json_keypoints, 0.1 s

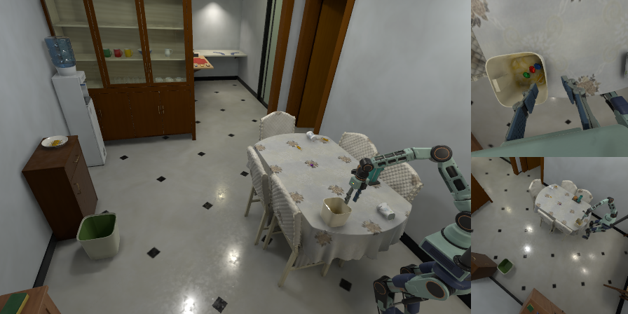R 497 284 946, 0 1 -100, -3 -100 -1, 60. Base. Camera -307 1501 2031, 76 -35 -55, -38 -92 6
{"arm": {"points": [496.8, 282.4, 1066.2, 498.3, 323.8, 946.6, 496.2, 243.5, 945.8]}, "base": [0.0, 0.0, 0.000]}

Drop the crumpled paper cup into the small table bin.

{"arm": {"points": [482.5, 223.7, 1061.2, 484.6, 269.3, 941.4, 479.8, 179.1, 941.0]}, "base": [0.0, 0.1, 0.000]}
